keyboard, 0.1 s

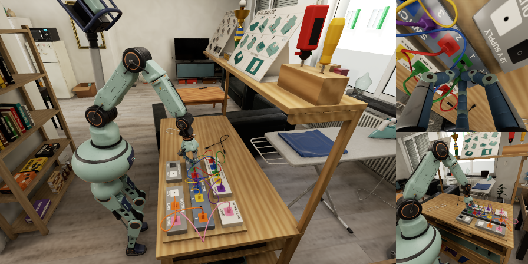R -24 661 821, 15 99 0, -51 8 86, 7, tips 0 -14 145, 4 3 142, -12 9 146. Base. Camera 1580, 0 50 87, 100 0 0

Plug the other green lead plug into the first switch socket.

> s1 x7
